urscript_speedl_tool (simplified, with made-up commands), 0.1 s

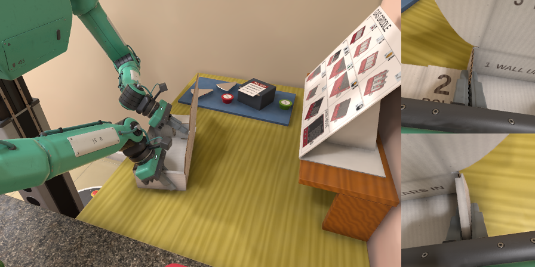R -83 593 525, 53 85 -4, -7 0 -100, 10. L -60 570 764, 81 58 -8, -9 -1 -100, 2. Base. Camera 617, 0 61 79, 100 0 0

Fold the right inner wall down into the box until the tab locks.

right: speedl(in_tool([-0.014, 0.000, 0.023, 0.00, 0.00, 0.00]), a=5)
right: rq_move(236)
left: speedl(in_tool([0.000, 0.000, 0.000, 0.00, 0.00, 0.00]), a=5)
left: rq_move(255)
set_base([0.000, 0.000, 0.00])
